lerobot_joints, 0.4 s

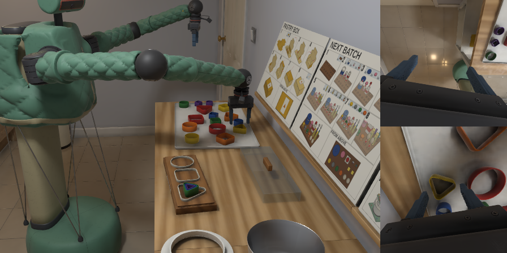R joints 99 20 -111 74 -77 74 -55, 927 -31 58, 0 -1 -100, -96 -28 0, 71. L joints 99 82 -78 106 -83 109 -154, 631 610 313, 0 0 -100, 0 -100 0, 110. Torso joints 603. Base. Camera 931 -1703 704, -13 92 -38, 99 14 0
{"right_j1.pos": 98.8, "right_j2.pos": 19.6, "right_j3.pos": -111.5, "right_j4.pos": 74.5, "right_j5.pos": -77.2, "right_j6.pos": 74.5, "right_j7.pos": -54.8, "right_grip.pos": 64, "left_j1.pos": 99.3, "left_j2.pos": 81.9, "left_j3.pos": -78.3, "left_j4.pos": 106.1, "left_j5.pos": -83.1, "left_j6.pos": 109.5, "left_j7.pos": -154.4, "left_grip.pos": 100, "t1.pos": 602.7, "forward.pos": 0.0, "left.pos": 0.0, "turn_left.pos": 0.0}

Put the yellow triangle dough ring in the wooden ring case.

{"right_j1.pos": 98.5, "right_j2.pos": 19.5, "right_j3.pos": -111.6, "right_j4.pos": 74.5, "right_j5.pos": -77.5, "right_j6.pos": 73.9, "right_j7.pos": -54.6, "right_grip.pos": 64, "left_j1.pos": 99.3, "left_j2.pos": 81.9, "left_j3.pos": -78.3, "left_j4.pos": 106.1, "left_j5.pos": -83.0, "left_j6.pos": 109.4, "left_j7.pos": -154.5, "left_grip.pos": 100, "t1.pos": 602.7, "forward.pos": 0.0, "left.pos": 0.0, "turn_left.pos": 0.0}
